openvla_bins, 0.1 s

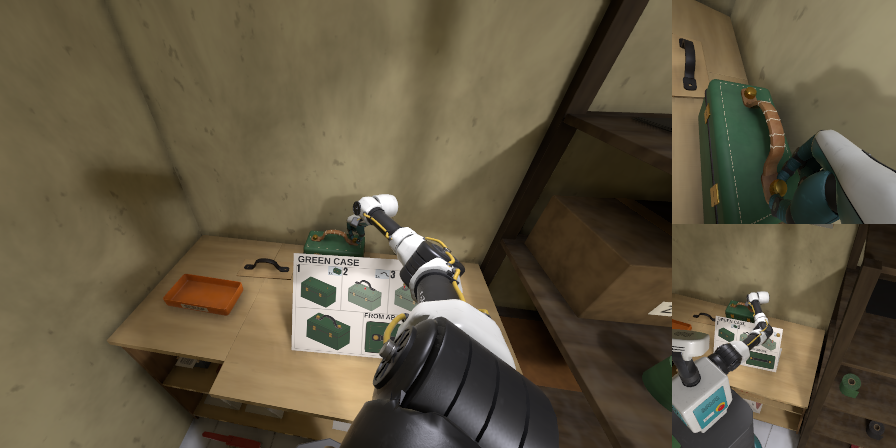R 74 57 957, 0 80 60, -61 -47 64, 6, tips 14 32 124, 16 62 125, 7 45 64, -10 42 58, -22 41 52. Base. Head -54 37. Camera 1568, 0 -80 -60

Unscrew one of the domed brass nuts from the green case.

128 128 128 128 130 129 0 128 127 129 127 131 129 128 128 128 128 128 128 128 128 128 128 128 128 128 128
